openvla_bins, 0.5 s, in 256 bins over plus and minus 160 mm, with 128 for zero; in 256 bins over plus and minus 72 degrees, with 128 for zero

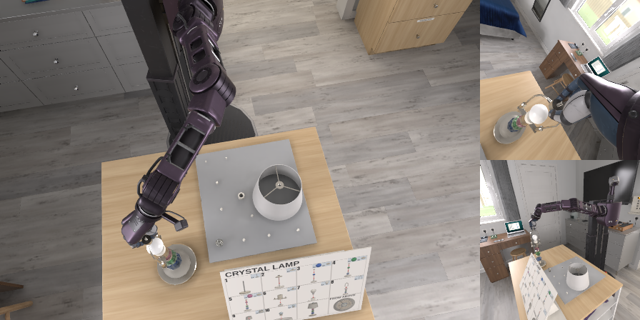R -229 194 860, 3 43 90, -82 53 -22, 10, tips 14 24 104, 13 54 105, 6 38 53, -9 36 47, -19 36 43. Base. Camera 1248, -3 -42 -91

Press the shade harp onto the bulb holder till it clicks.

129 132 135 128 127 128 0 128 128 128 128 128 128 128 128 128 128 128 128 128 128 128 128 128 128
